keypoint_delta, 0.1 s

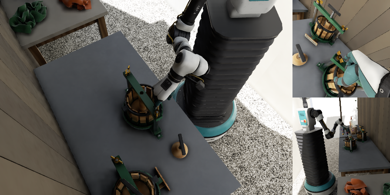R 66 867 456, -3 100 3, -78 0 -63, 38, tips 15 13 125, 13 88 125, 6 44 74, -10 40 66, -21 39 59. Base. Camera 1104, -1 87 48, 100 1 0

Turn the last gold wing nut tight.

R503499500490501491513501509t500501500i504480499m500500499r500500500l500499500 B500500500
